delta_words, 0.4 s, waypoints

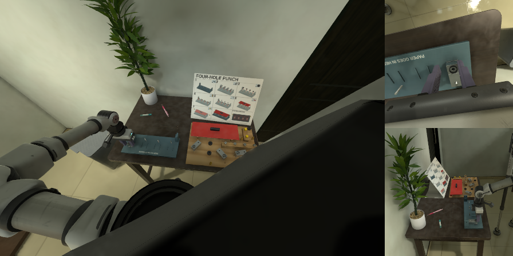R -365 643 371, 0 100 1, -100 0 8, 35. Camera 702, 0 80 60, 100 0 0

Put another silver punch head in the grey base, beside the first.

R right 85 up 38 away 2 cw 8 open 3
